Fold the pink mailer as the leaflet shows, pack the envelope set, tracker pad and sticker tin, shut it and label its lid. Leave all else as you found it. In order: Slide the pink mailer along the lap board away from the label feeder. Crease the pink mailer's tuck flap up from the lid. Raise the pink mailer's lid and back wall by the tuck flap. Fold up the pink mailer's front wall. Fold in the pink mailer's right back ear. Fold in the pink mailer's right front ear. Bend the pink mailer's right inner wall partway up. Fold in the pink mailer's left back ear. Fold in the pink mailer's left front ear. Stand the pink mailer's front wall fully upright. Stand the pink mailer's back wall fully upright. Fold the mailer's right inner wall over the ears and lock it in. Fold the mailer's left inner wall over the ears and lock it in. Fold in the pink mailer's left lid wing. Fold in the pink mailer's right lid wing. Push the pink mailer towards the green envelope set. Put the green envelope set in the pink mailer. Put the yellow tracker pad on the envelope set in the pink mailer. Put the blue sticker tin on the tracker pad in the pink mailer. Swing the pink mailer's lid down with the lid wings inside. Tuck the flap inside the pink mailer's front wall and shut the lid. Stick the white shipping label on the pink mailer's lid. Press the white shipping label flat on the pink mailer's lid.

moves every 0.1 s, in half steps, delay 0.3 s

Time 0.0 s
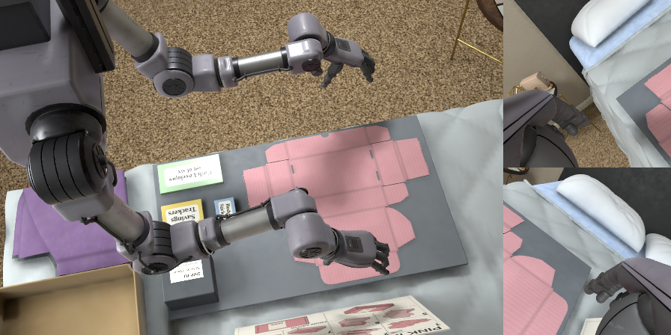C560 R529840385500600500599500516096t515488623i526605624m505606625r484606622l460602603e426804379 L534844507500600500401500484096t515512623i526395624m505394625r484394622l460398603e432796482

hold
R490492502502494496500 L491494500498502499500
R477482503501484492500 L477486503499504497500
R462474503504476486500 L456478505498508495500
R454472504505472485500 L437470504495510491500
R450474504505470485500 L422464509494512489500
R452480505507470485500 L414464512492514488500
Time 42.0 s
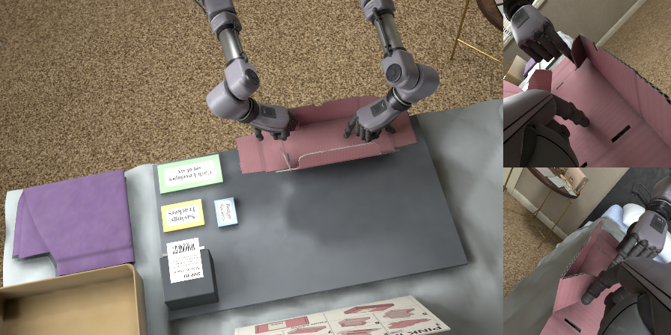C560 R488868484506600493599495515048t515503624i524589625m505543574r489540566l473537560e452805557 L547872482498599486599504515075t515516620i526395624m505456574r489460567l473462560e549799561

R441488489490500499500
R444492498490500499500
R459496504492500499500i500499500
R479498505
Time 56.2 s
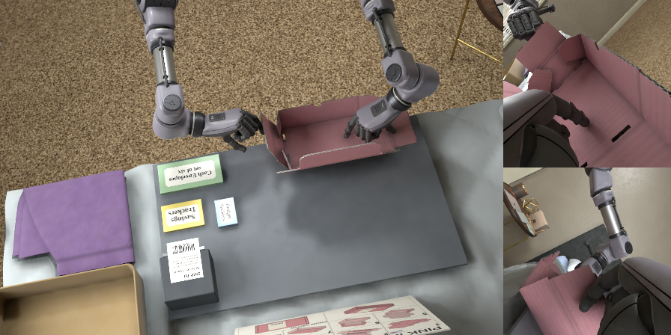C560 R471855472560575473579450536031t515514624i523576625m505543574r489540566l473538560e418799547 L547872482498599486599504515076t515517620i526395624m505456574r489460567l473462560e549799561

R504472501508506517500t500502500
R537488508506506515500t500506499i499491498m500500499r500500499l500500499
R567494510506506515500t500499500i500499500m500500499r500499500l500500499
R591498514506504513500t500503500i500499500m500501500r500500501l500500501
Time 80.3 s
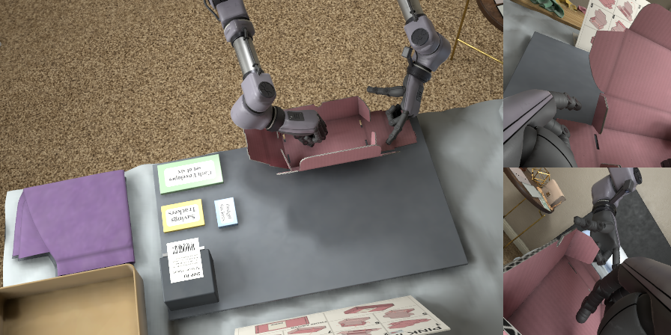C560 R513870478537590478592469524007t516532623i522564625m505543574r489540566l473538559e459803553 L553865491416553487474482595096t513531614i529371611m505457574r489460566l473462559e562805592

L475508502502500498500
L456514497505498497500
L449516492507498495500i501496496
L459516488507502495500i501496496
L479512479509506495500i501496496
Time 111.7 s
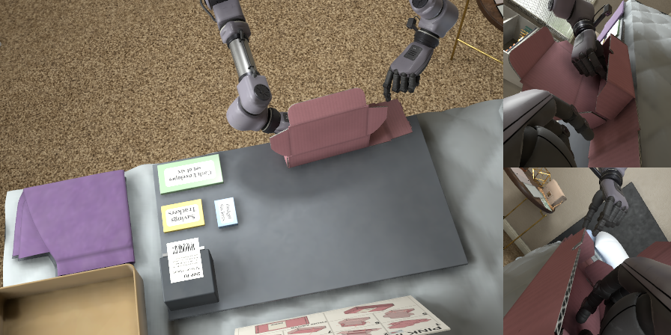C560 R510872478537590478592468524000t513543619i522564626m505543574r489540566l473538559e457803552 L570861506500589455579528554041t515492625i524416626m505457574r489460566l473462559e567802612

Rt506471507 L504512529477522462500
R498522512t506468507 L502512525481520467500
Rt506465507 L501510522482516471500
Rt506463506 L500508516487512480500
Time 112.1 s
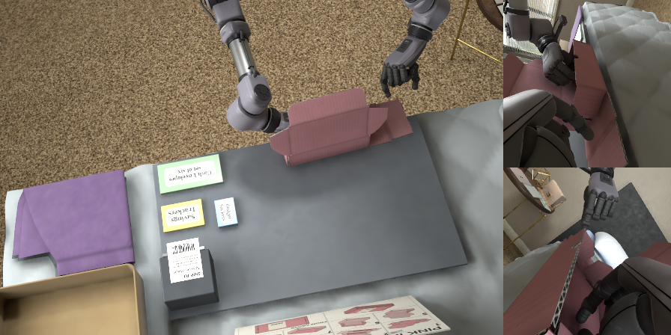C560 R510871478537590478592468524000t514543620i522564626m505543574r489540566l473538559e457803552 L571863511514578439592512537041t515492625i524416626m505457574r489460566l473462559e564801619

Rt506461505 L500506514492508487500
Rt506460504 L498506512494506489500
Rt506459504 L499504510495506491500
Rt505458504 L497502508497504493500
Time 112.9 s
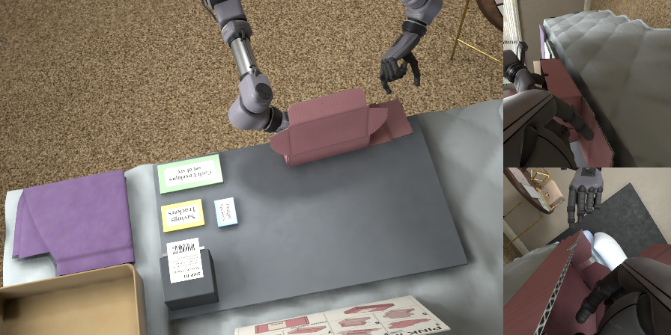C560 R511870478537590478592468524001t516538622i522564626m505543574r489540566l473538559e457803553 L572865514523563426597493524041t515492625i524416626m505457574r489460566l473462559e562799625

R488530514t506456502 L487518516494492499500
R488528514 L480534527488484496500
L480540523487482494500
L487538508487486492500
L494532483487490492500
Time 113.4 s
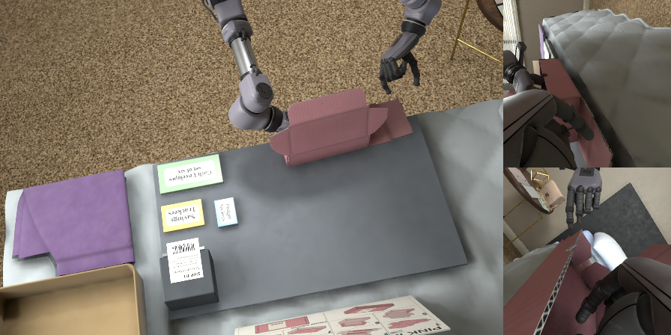C560 R512870478537590478592468524002t516536622i522564626m505543574r489540566l473538559e457803553 L571866515524562425596493526041t515492625i524416626m505457574r489460566l473462559e560799626

L499526467487494494500
L502504472490498502500
L502484486492500511500
L498470498495500519500
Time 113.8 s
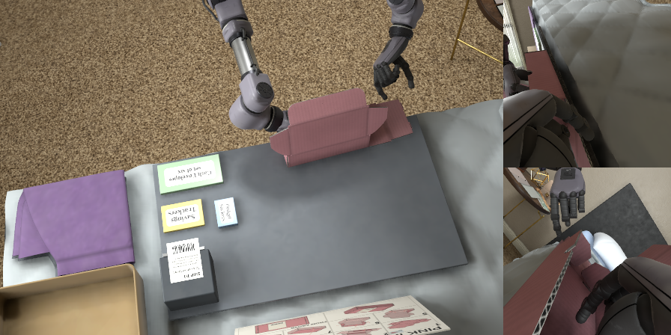C560 R512870478537590478592468524003t516535622i522564626m505543574r489540566l473538559e457803553 L570873516535553423593491536041t515492625i524416626m505457574r489460566l473462559e554800626

L496464497498502530500
L496470497499502536500
L497480495500504538500
Rt505459502 L493484495503508537500
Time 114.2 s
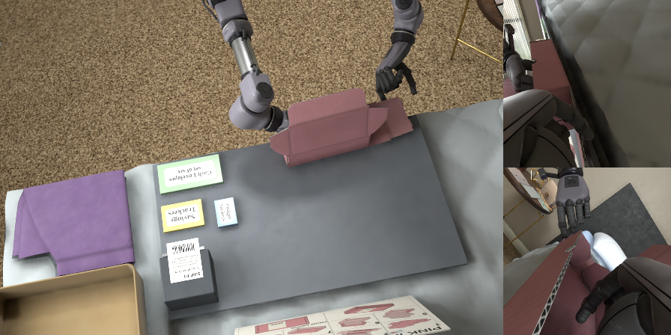C560 R512870478537590478592468524004t516535622i522564626m505543574r489540566l473538559e457803553 L571871511533550420593499538041t515492625i524416626m505457574r489460566l473462559e558800624

L491480491505512537500i500499500
L484476484505518533500
R484530512 L479470477504524529500
L476468468507530523500
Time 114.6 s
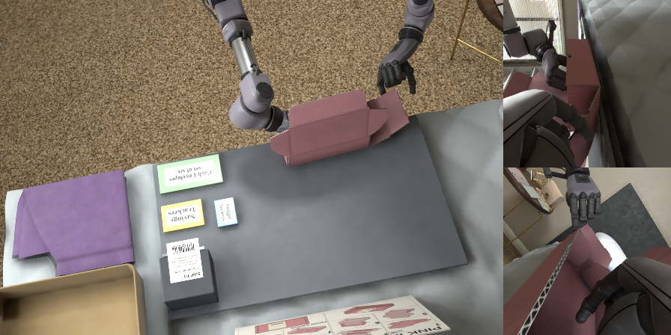C560 R512870478537590478592468524004t516535622i522564626m505543574r489540566l473538559e457803553 L570866510517557420591523535040t515492625i524416626m505457574r489460566l473462559e567799623

L477474466511532518500
Rt506459502 L475480464514534512500
L475486464517534511500i500498500
L475490462519532509500
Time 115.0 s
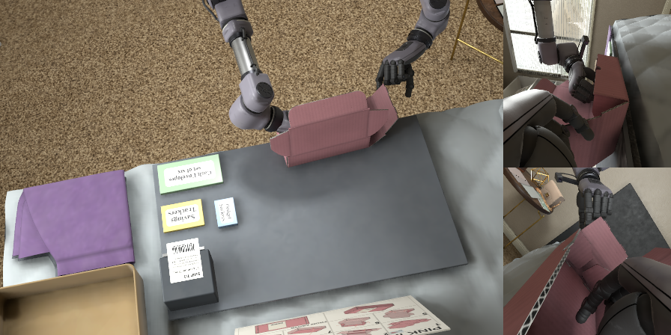C560 R512870478537590478592468524004t516534622i522564626m505543574r489540566l473538559e457803553 L566861506492561421589540521041t515492625i524416626m505457574r489460566l473462559e574800616

L478492460523530509500
L480494461523526507500
L483496465521522505500
L487498482514512502500
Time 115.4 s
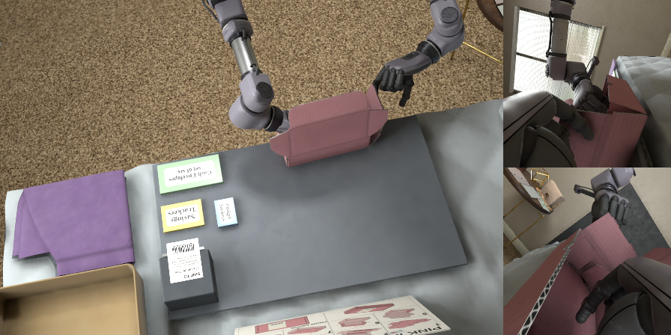C560 R512870478537590478592468524004t516534623i522564626m505543574r489540566l473538559e457803553 L561857498469567433589545504041t515492625i524416626m505457574r489460566l473462559e576802599

L492500497506504501500
hold
Li500498499
hold
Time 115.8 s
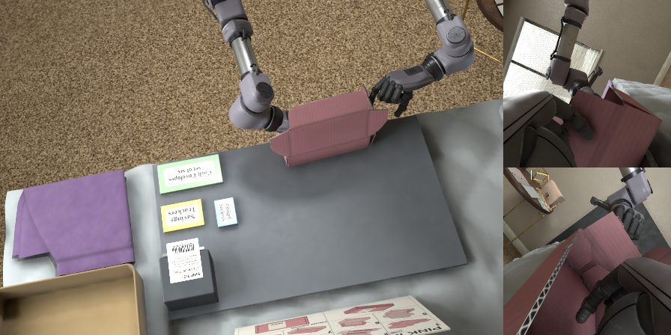C560 R512870478537590478592468524004t517535623i522564626m505543574r489540566l473538559e457803553 L557856491457574449587549497041t515492625i524415626m505457574r489460566l473462559e575802583

hold
L493504503
hold
L493502503i500499501
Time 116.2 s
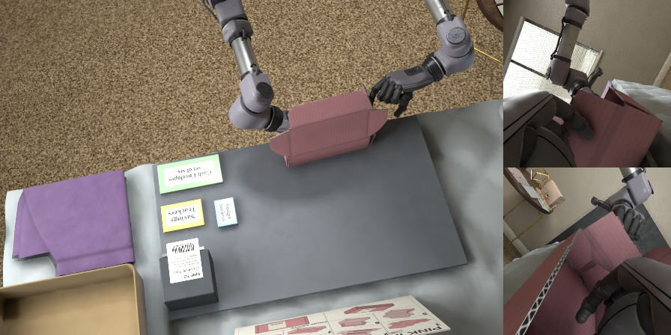C560 R512870478537590478592468524004t516534623i522564626m505543574r489540566l473538559e457803553 L557856491457574449587549497041t515492625i524415625m505457574r489460566l473462559e575802583

hold
Rt505459501
hold
L486500498504502501500t501499500i500503500
L470498483506504501500t500495500i499507500
L461496478506506503500t500492500i499509500
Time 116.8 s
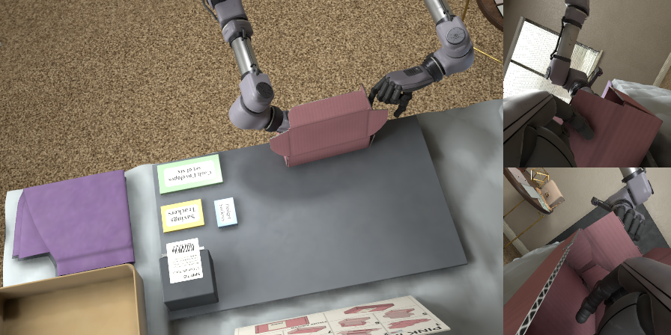C560 R512870478537590478592468524004t516534622i522564626m505543574r489540566l473538559e457803553 L557856491457574449587549497041t515492625i524415626m505457574r489460566l473462559e574802583

L460498486503506505500t500491500i500505500
Rt504459502 L464502497501504508500t500492500i499505500
L464502499499504510500t500500499i499504500
Rt504460502 L462504496t501490498i499512497m500500498r500500498l500500498
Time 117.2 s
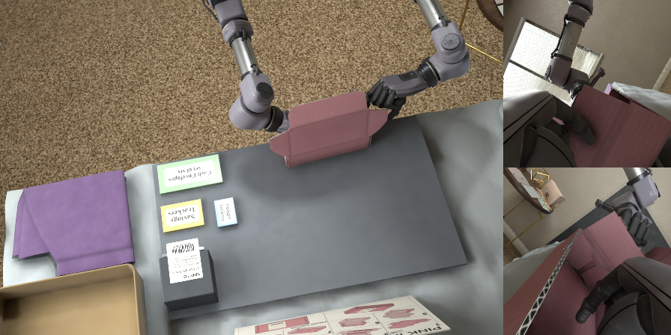C560 R512870478537590478592468524004t516534622i522564626m505543574r489540566l473538559e457803553 L552855488454575453586550496031t515486625i523424626m505457574r489460566l473462559e571802578

L460506496t502480496i499516495m500500497r500500497
L462510498501496494500t500498500i501490502m500500501r500500501l500500501
L467516501505492482500i502481505m500500502r500500502
L473522506506486475500t499510502i502474507
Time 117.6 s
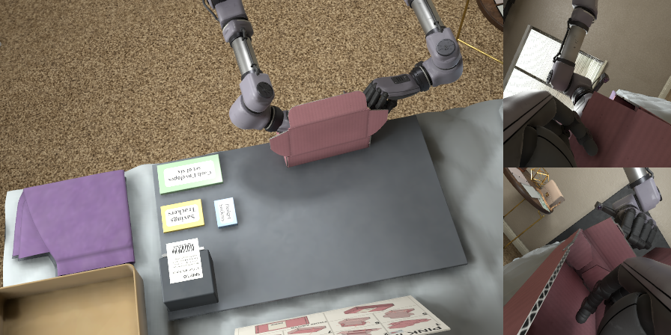C560 R512870478537590478592468524005t516534622i522564626m505543574r489540566l473538559e457803553 L546855487449573453584554494015t515478623i522440622m505456573r489460565l473462558e568802575

L475526506507484469500i502479504
L483526508507484467500i501489501
L485524506507484467500
L485522508507484469500t500496500i501493499
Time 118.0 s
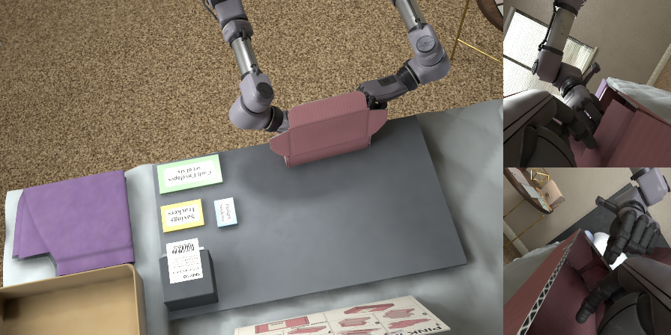C560 R512870478537590478592468523004t516534622i522564626m505543574r489540566l473538559e457803553 L541858486463580453590543501023t515478624i523425626m505456574r489460566l473462560e560804578

L486520510509484469500t501484497i499509498m500500498r500500498l500500498
L488516510506488477500t501491499i500506499m500500497r500500497
L491510509504494488500t501494499i499507499m500500497r500500497l500500497
Lt503493499i500505500m500500498r500500498
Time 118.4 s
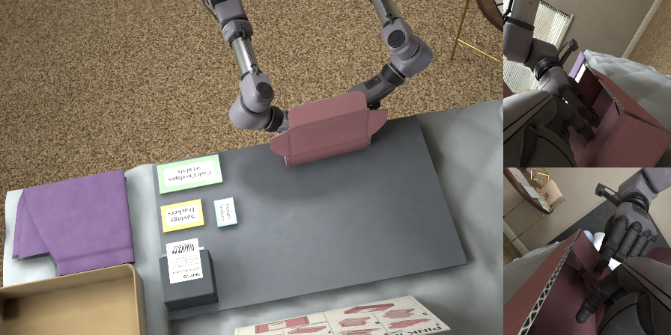C560 R512870478537590478592468524004t516534622i522564626m505543574r489540566l473538559e457803553 L540862487487588454597521513028t515478624i524414626m505456574r489460566l473462560e547805582

Lt503489499i499507500m500500498r500499498
Lt503488498i499508500m500500498l500499499
L495506507t503487497i499510499m500500498r500500498
L497510510t503486497i499510499r500500499l500500499
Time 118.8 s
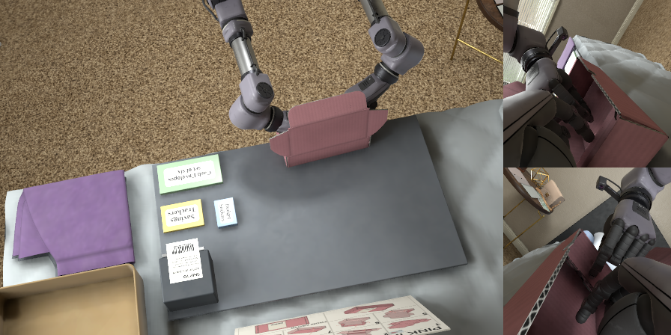C560 R512870478537590478592468524005t516534622i522564626m505543574r489540566l473538559e457803553 L540863487496590456598513517023t513476624i524419625m505456571r489460563l473462557e540804583

L499514510t504483496i499511498m500500499r500500499l500500499
L501514510t504482496i499511498m500500499
L501514510t505482496i499512498r500500499l500500499
L498514512t505483496i499512498m500500499
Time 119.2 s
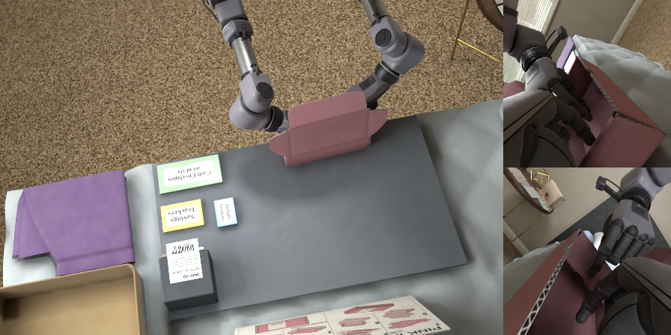C560 R512870478537590478592468523005t516534622i522564626m505543574r489540566l473538559e457803553 L541864487497590456598512518017t513472624i523424625m505456569r489459561l473462556e540804584

L496514512t505483495i499513497m500500499r500499499
Lt505482495i499513497m500500498r500499499l500499499
Lt505481494i499513497
Lt505480493i499514496r500500499
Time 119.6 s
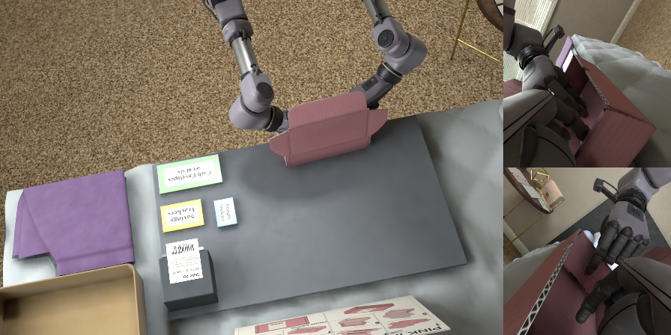C560 R512870478537590478592468523005t516534622i522564626m505543574r489540566l473538559e457803553 L542865488497590456598512518006t514465623i523431625m505456568r488459560l473462555e542805584

Lt505480492i499515495l500500499
Lt505479492i499516495m500499499r500500499
Lt505478491i499517494l500500499
Lt505477490i498518494r500499499
Lt506476490i499519494m500500499
Lt506475489i499520493r500500499l500499499
Lt506474488i498521492m500500499r500500499
hold
Lt506473487i498522491m500500499r500499499l500500499
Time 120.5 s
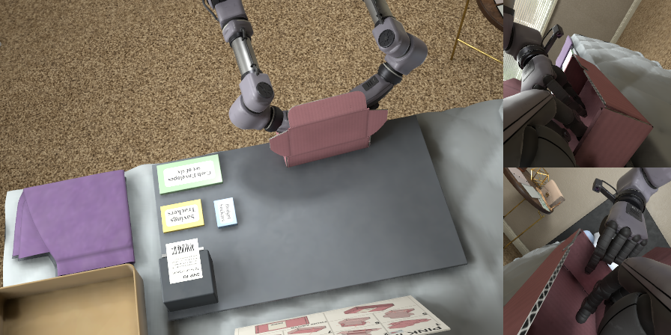C560 R512870478537590478592468523005t516534622i522564626m505543574r489540566l473538559e457803553 L543866488497590456598512518003t514462623i522433625m505455564r488458557l472460552e542805584

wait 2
L493506509498506512500
L495506509495512521500
L499504510494516527500
L499502510493516531500
Rt504461502 L499500510496516530500
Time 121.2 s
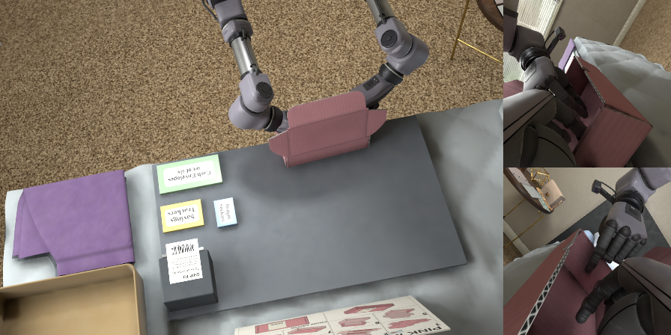C560 R511870478537590478592468523005t516533622i522564626m505543574r489540566l473538559e457803553 L543866488492589455597517516002t514461623i522433624m505455563r488457556l472460551e544805584

L499498510496514526500
L495498507498508516500
hold
hold
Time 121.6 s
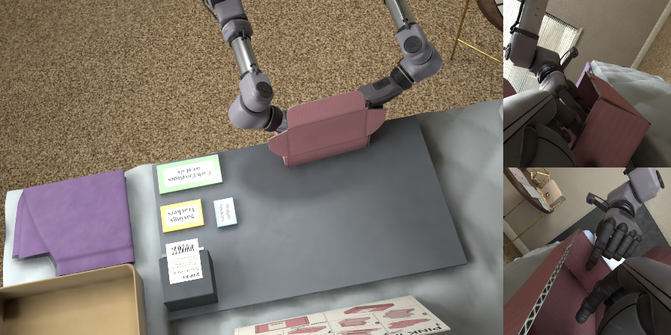C560 R511870478537590478592468523006t516532623i522564626m505543574r489540566l473538559e457803553 L543866488472583453594535505000t514460622i522434624m505455563r488457556l472460551e556805582

Lt505474488i498518493m500499499
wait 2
L491496505503498492500t505478490i499516494r500500499
L487498504505492482500t504483493i499512496
Rt503463501 L485500504506488475500t503486495i499509497
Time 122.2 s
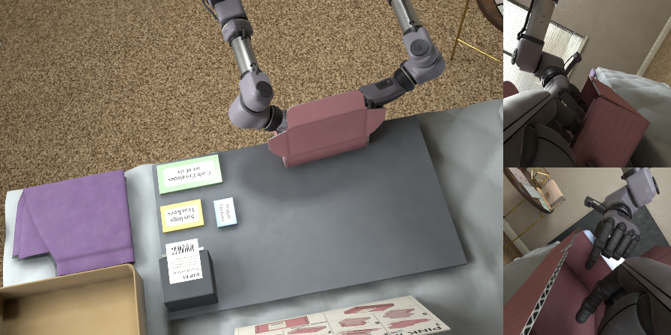C560 R511870478536590478592469523007t516531623i522564626m505543574r489540566l473538559e457803553 L543866489468582452592539503000t514457622i522438624m505455563r488457556l472460551e559804580

L488504502506486473500t503488495i499506498
L488510502506488477500t503489496i500504499
L490514502505492482500t503491497i500503499
L490518502504496488500t503492497i500502499
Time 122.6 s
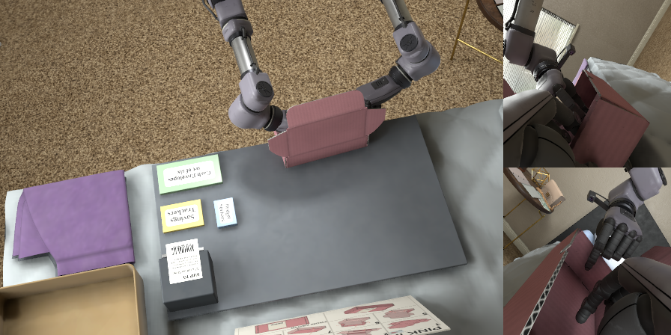C560 R511870478536591478592469523007t516531623i522564626m505543574r489540566l473538559e457803553 L543866489480586453596528509000t514458623i522438624m505454563r488457555l472460551e552805583

Rt504464502 L490520502503498494500t503494498
L491526505t502495498
L491528505
Rt504464502 L493528505i500502500m500501502
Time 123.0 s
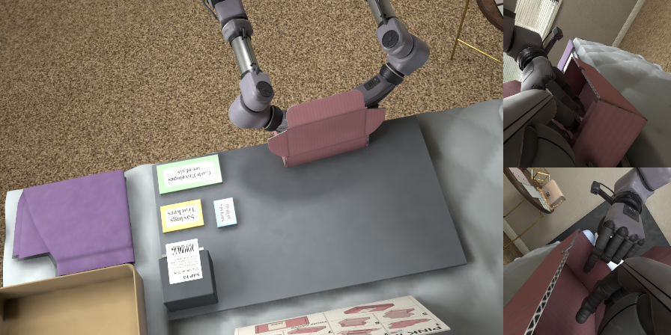C560 R511870478536591478592469523007t515531623i522564626m505543574r489540566l473538559e457803553 L543866488495589455598514516000t514457622i522437624m505454561r488457555l472460551e544805584

Lt502494498i500501500
hold
hold
R490526513 L493520505
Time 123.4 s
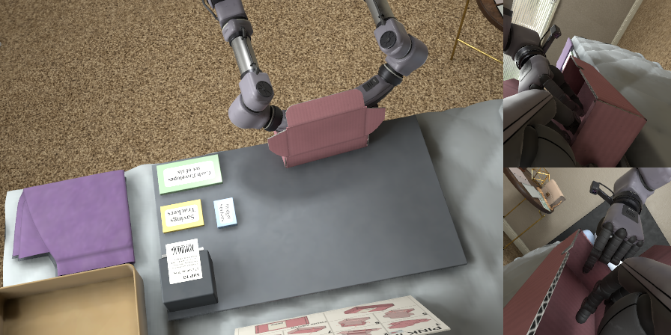C560 R511870478536591478592469523007t516532623i522564626m505543574r489540566l473538559e457803553 L543867488495589455598514517000t514459623i522437624m505454560r488457555l472460551e544805584

R490518511 L493516505
R489516506 L494514499
R488516502502502500500t504467500 L497512493502502498500t502493499i500502500
R489516494502504502500t504469500 L498512484502506498500
R491518491502506502500t503471500 L502512476502508500500i500503499
R496520487502508500500t503475500 L506512475502508500500t501493498i500504499
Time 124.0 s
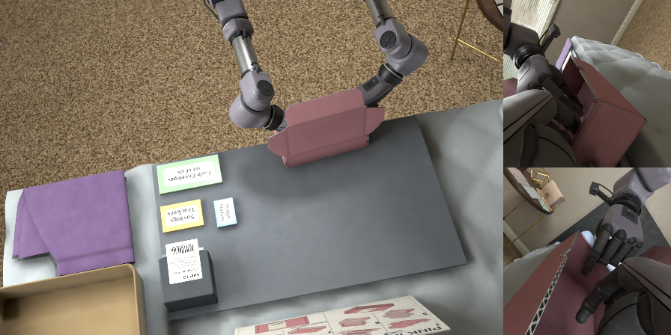C560 R512869478537590478592468523010t515528625i522564626m505543574r489540566l473538559e458804553 L543867488495589455598513517000t515458622i522437624m505455561r488457555l472460551e544805584

R498524490t502479500 L507512479500506500500t500493498i500505499
R499530496502504498500t502483500 L506512487
R499536504t502485501 L505512497i500506498
R499536510t503488501 Li500507498
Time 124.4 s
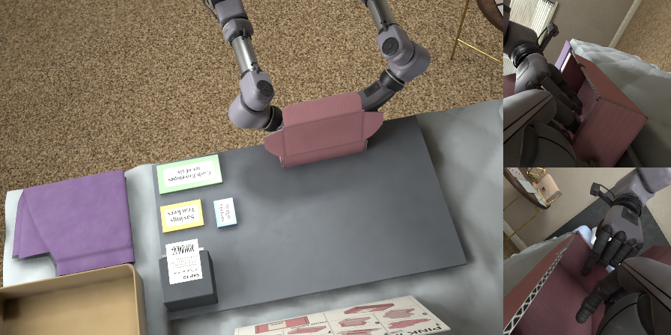C560 R511868475535591477593469519018t516520625i522564626m505543574r489540566l473538559e458803553 L543867484494590456598513512000t516457623i522436624m505454562r488457555l472460551e546804578

Rt505489502 Lt500493498
Rt506490502 L503512507
R502532514t507490502l500500501
Rt508491502
